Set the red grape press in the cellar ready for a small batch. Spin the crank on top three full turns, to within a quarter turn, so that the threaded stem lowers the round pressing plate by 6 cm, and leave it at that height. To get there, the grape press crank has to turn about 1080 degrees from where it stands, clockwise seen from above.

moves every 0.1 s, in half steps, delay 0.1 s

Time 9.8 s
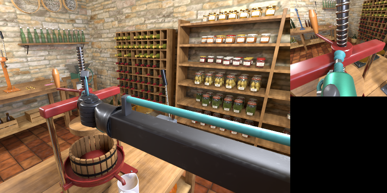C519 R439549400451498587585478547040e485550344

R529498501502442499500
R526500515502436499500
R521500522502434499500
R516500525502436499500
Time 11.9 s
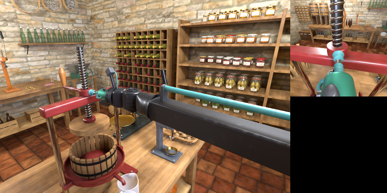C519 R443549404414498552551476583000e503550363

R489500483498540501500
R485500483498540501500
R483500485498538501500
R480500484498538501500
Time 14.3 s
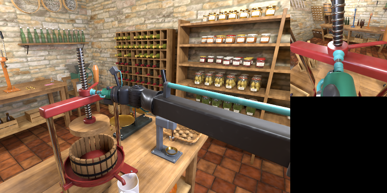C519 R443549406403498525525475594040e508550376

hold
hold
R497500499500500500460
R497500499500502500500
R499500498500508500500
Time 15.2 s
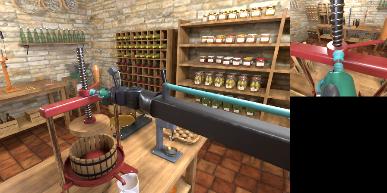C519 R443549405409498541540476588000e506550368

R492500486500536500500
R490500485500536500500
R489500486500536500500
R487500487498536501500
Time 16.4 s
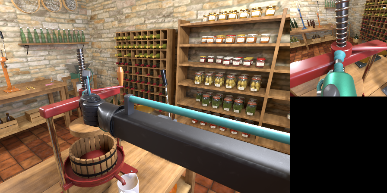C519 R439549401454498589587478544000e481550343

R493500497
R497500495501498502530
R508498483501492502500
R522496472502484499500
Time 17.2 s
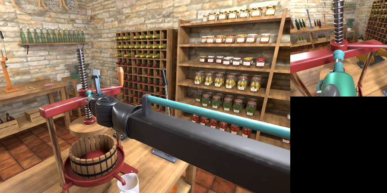C519 R448547395444497583581478554040e496549340

R584472518504488502500
R589466534504486502500
R584466558503484501500
R574466574503482501500
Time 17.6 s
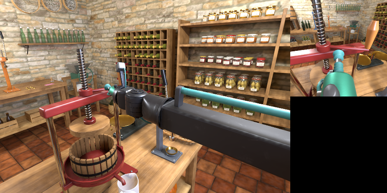C519 R466541401437495577576477561040e516544348

R568466582504484502500
R565472585503484501500
R551478589503484501500
R527482589502482499500
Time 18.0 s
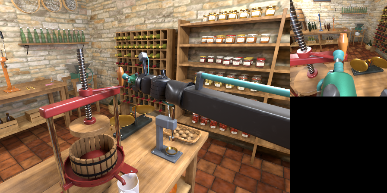C519 R479535419428493569569476569040e530540367

R496488580502486499500
R470496561
R457498544500498500500
R454498531
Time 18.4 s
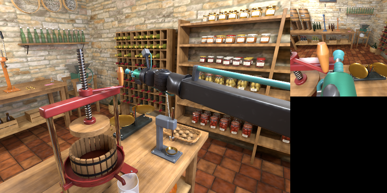C519 R475533432424493564564476573040e528539382

R462500512
R473500495
R488500481
R502498473500498500500
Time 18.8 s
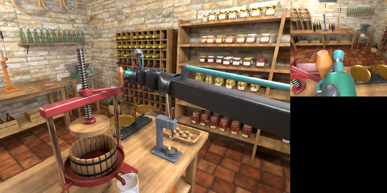C519 R469533433424493564564476573040e522539383

R514500463500496500500
R517500456500494500500
R519500443502492499500
R517498433502492499500
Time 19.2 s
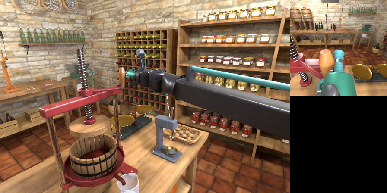C519 R472534424421493561561475575040e527539376

R512498417500490500500
R505498407500490500500
R498500400500490500500
R491500395501492502500
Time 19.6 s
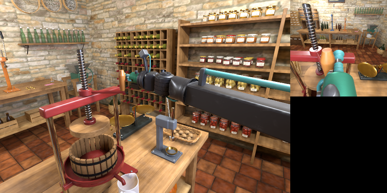C519 R474533406417493555555475579040e531539361

R477500396501492502500
R463500400500492500500
R449504407500490500500
R434506414500492500500
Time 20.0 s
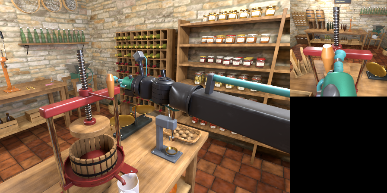C519 R467534385414492550551475583040e527539344

R420508429499494498500
R409508441499496498500
R402512457497500499500
R397518468497502499500
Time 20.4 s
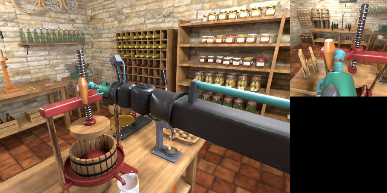C519 R449536372413493548548476584040e511541334

R394522481497504499500
R395524495499506498500
R395524509499508498500
R399526523499510498500
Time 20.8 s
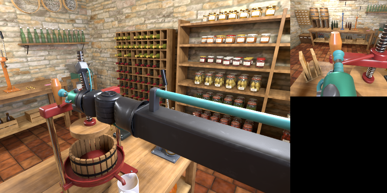C519 R427540371415495552551476582040e489544332

R428528540497510499500
R465530553499508498500
R513526565499506498500
R543520572499504498500
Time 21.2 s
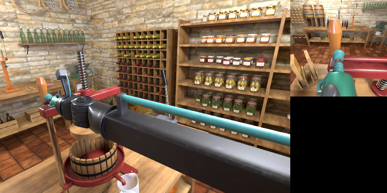C519 R419546381418497557556476579040e479548339

R555514576499506498500
R552512579499508498500
R536508569
R523504559500506500500
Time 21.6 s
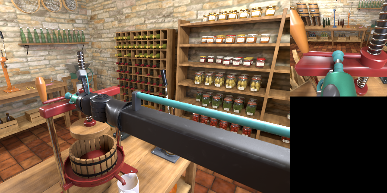C519 R428548395420497560559476577040e487550351

R508498535
R506500513500502500500
R520502487500492500500
R542500469500482500500
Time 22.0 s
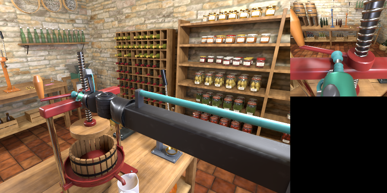C519 R431549398420498560559476577040e489550354

R559498477500476500500
R564500500500474500500
R556502529500474500500
R546502544502472499500
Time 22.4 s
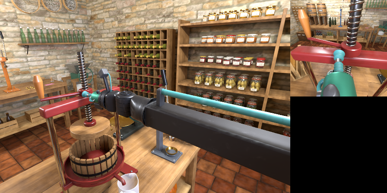C519 R443549398411498546545476586040e505550359

R522500543502472499500
R500502533500472500500
R486502523500476500500
R482502513500482500500
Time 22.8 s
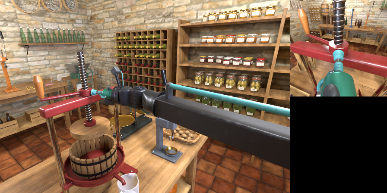C519 R445549405404498528528476593040e509551374

hold
R496500500500496500500
hold
R498500501
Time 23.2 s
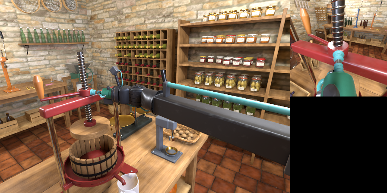C519 R443549406403498524523476594040e508551377

R498500501500500500460
hold
R497500499499502498500
R499500498499508498500
R499500494500516500500
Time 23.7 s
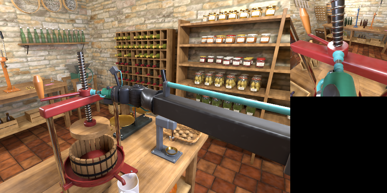C519 R443549406403498526525476594000e508550376

R498498489501526502500
R496498486500534500500
R495498484500538500500
R493500485498538501500
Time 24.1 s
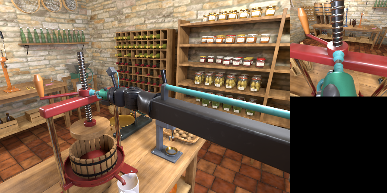C519 R443549405411498546545476586000e504550365

R490498485499538503500
R489498486499538503500
R486500485498538501500
R484500486498538501500
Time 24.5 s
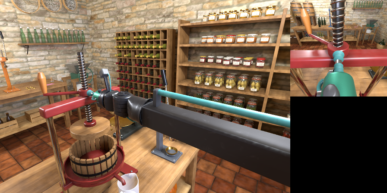C519 R442549403427498568566476571000e497551354

R482500486498538501500
R480500487501538502500
R478500488499538503500
R480500491499534503500
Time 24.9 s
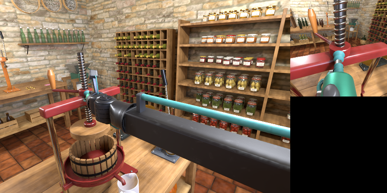C519 R440549401447498585583477551000e485551345

R487500494498524501500
hold
hold
R495500496
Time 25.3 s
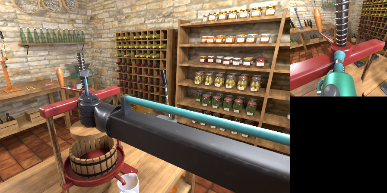C519 R438549401457499590588478541000e480550343

R495500496503496501530
R504500491503482501500
R513500487502466499500
R524500490500450500500
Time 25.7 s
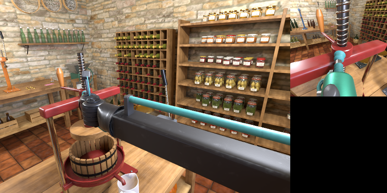C519 R439549399447498585583477551040e485551344

R529498501500442500500
R526498515502442499500
R522500519502444499500
R514500522502442499500
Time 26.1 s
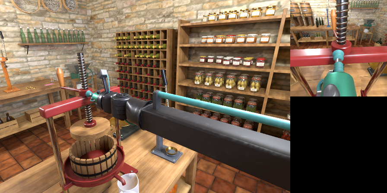C519 R444549401419498558557476579040e502551356

R509500525501440497500
R498500523502452499500
R485500514500466500500
R485500507500480500500
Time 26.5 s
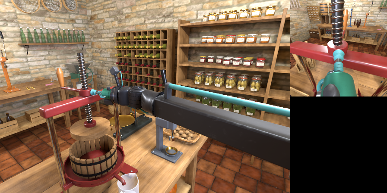C519 R444549405404498528528475593040e508550374

hold
R500500500500498500500
hold
R498500501500500500460
hold
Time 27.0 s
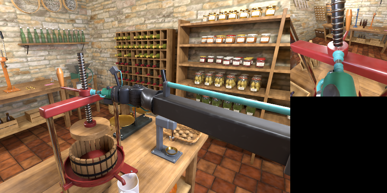C519 R443549406403498524524475594040e508550376

hold
hold
R497500499
hold
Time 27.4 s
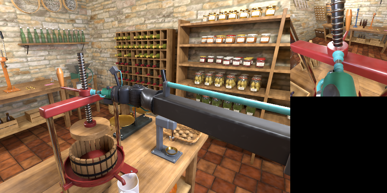C519 R443549406403498525524475594000e508550376

hold
R498500497500506500500
R500500493500514500500
R498500489500524500500
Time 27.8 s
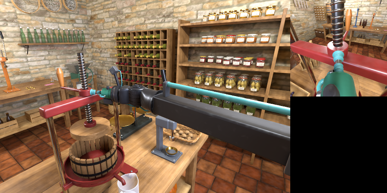C519 R443549406404498527527476593000e507550374

R496500486500532500500
R495500484498536501500
R492500484498538501500
R491500482498538501500
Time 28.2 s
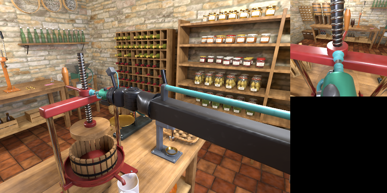C519 R443549404412498548547476585000e503550363

R489500483501538502500
R488500484501538502500
R486500485498536501500
R482500486498536501500
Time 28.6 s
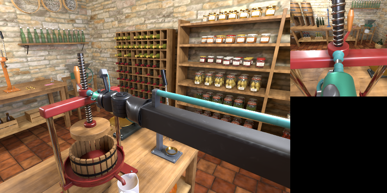C519 R442549403428498570568476569000e495551352

R481500488498538501500
R482500490499538503500
R481500493499536503500
R484500493499524503500
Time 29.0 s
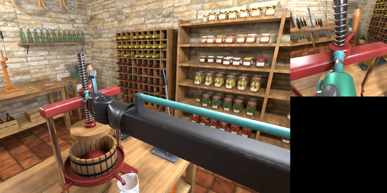C519 R440549401449498586584477549000e483550344

R489500493500510500500
R492500495
hold
R495500496501498502530
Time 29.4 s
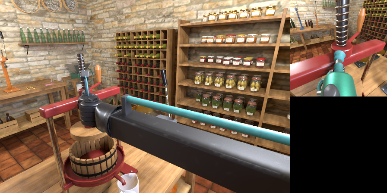C519 R438549401456499590588478542000e480550343

R505500492501482502500
R514500489502462499500
R526500493502444499500
R533498508502432499500
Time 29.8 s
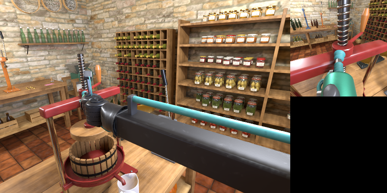C519 R439549399442498581579477556040e491551346

R528500522502428499500
R519500531502426499500
R505500527502438499500
R495498522502456499500
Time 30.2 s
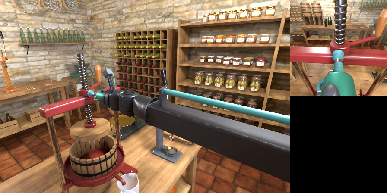C519 R444549403410498544543476587040e507551367

R490500511500476500500
R493500504500490500500
R497500499
hold
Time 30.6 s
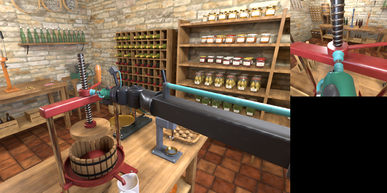C519 R443549405405498530530476592040e507551373

R497500499500500500460
hold
hold
R498500501
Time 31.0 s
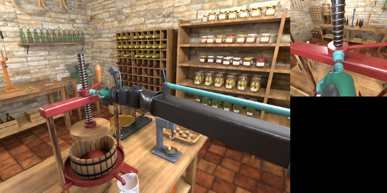C519 R443549405405498530529475592000e507551373

hold
hold
hold
R499500498500506500500
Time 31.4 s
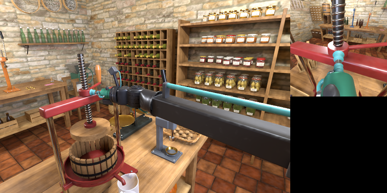C519 R443549405405498530529475592000e507551373

R500500496500516500500
R496500490500526500500
R494500487498534501500
R493500485498538501500
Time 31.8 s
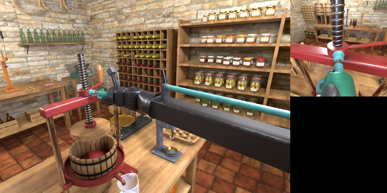C519 R443549405411498545544476586000e504550366

R490500485498538501500
R488500484500538500500
R488500484498538501500
R484500486498538501500
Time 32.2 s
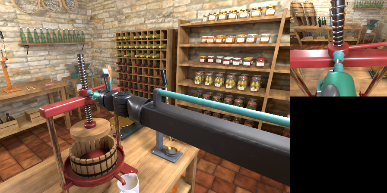C519 R442549403426498567566476571000e497551354

R480500484498538501500
R479500485501536502500
R478500488501536502500
R485500491498526501500
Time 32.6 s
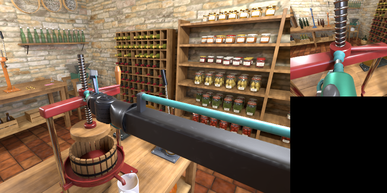C519 R439549401447498584582477552000e485551345

hold
R495500496
hold
R497500495501498502530
R507498484501494502500
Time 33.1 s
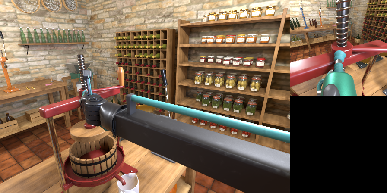C519 R439549401451499587585477547000e483550344

R521496473501486502500
R540492466503484501500
R555486468503488501500
R561486485500490500500
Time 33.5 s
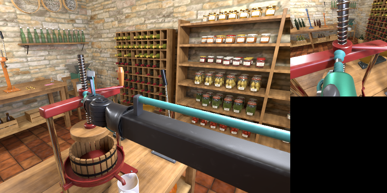C519 R443548395444497583581477554040e492550341

R570484499501492502500
R582476510503490501500
R589470522503488501500
R588466546504486502500
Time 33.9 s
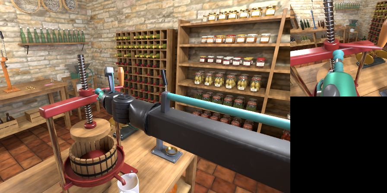C519 R458544396439496579577477559040e510546343

R577464567504486502500
R567466581503484501500
R565470585503484501500
R555474588503484501500
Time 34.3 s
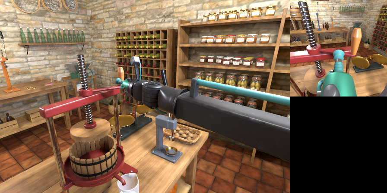C519 R474537410431494572571477566040e527541360

R537480590502484499500
R505488579502488499500
R477494569502492499500
R458498550500496500500
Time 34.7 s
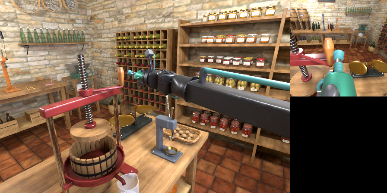C519 R479534427424493565564475572040e531539378

R455498538
R460498518
R468500499
R484500482
